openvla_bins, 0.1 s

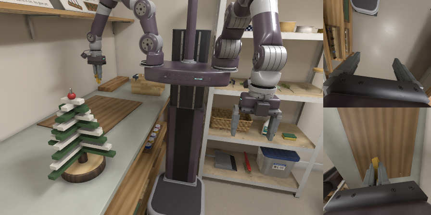R -384 -190 1133, -4 92 40, -96 -15 25, 12. L 275 79 572, -2 92 39, 98 10 -19, 94. Base. Camera 531, 2 -92 -39

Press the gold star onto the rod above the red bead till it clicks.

133 126 109 128 128 128 0 128 128 128 128 128 128 255 128 128 128
